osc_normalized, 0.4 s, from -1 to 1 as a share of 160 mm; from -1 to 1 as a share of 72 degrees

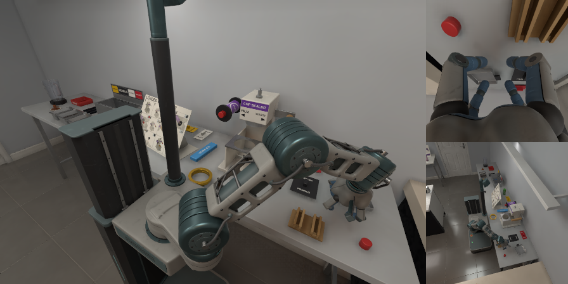R 546 382 105, 2 44 -90, -71 64 29, 59, tips 0 -39 157, 39 0 158, 0 39 157, -39 0 157. Base. Camera 389 -278 647, -44 73 -52, 85 52 2

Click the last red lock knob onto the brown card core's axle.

[0.416, -0.192, -0.186, -0.230, 0.015, 0.003, 0.25, 0.000, 0.000, 0.000, 0.000, 0.000, 0.000, 0.000, 0.000, 0.000, 0.000, 0.000, 0.000, 0.000, 0.000, 0.000]
